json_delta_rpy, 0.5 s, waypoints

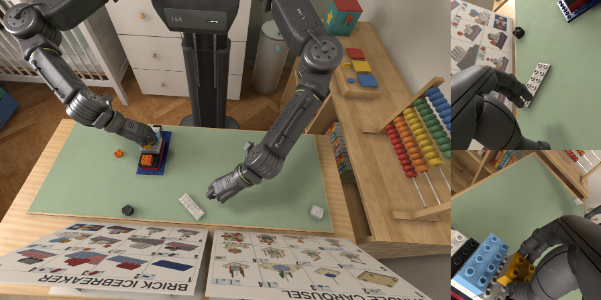R 438 -137 115, -2 1 -100, -2 100 1, 26, tips 13 18 104, 20 56 105, 6 57 105, -8 35 47, -18 35 43. L 589 131 87, 0 0 -100, -33 94 0, 50, tips 12 -7 104, 20 -70 105, 6 -71 105, -9 -34 55, -18 -32 50. Base. Camera 803 132 700, -51 0 -86, -5 100 3

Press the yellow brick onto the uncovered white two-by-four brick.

{"right": {"position": {"x": -4.8, "y": -1.1, "z": -19.4}, "rotation": {"roll": -0.1, "pitch": 0.7, "yaw": -0.3}, "grip": 0.14, "thumb": {"thumb_x": 2.9, "thumb_y": 28.0, "thumb_z": -9.2}, "index": {"index_x": -1.8, "index_y": -14.7, "index_z": -4.5}, "middle": {"middle_x": -0.9, "middle_y": -12.8, "middle_z": -5.0}, "ring": {"ring_x": -0.1, "ring_y": 0.1, "ring_z": -0.2}, "little": {"little_x": 0.3, "little_y": 0.0, "little_z": -0.1}}, "left": {"position": {"x": 0.1, "y": 0.0, "z": 0.1}, "thumb": {"thumb_x": 0.1, "thumb_y": 0.5, "thumb_z": 0.0}, "index": {"index_x": 0.0, "index_y": -0.7, "index_z": 0.0}, "middle": {"middle_x": 0.0, "middle_y": -0.2, "middle_z": 0.0}, "ring": {"ring_x": 0.0, "ring_y": -0.1, "ring_z": 0.1}, "little": {"little_x": 0.4, "little_y": -0.5, "little_z": -0.4}}, "base": {"forward": -0.1, "left": -0.3, "turn_left": 0.0}}
